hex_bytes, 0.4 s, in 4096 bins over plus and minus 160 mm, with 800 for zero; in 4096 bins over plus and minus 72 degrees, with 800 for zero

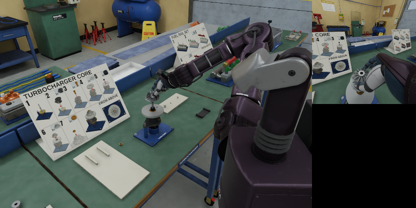R -30 497 864, -60 80 1, -4 -4 100, 25, tips 12 14 104, 12 65 105, 6 38 53, -9 35 47, -18 35 43. Base. Camera 716, -2 54 84, 100 3 0

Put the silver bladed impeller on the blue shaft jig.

7917F38B680180F801E15800800800800800800800800800800800800800800800800800800
